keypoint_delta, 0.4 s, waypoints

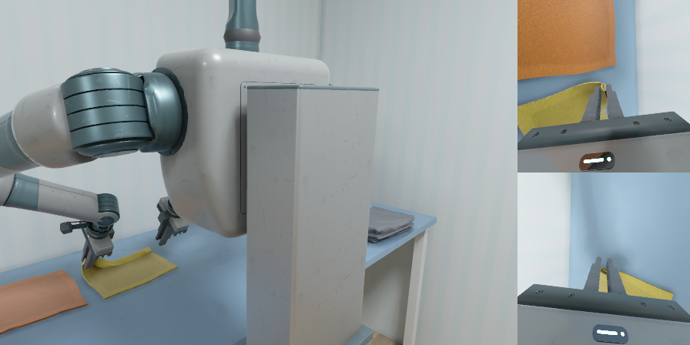R -339 512 1199, -43 79 43, 56 61 -56, 14. L -518 511 1023, -44 79 43, -55 -62 56, 14. Base. Camera 563, 0 22 98, 100 -1 0

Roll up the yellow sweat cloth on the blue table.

R422473511574563425583531415 L488472578577565424587533415 B500500500
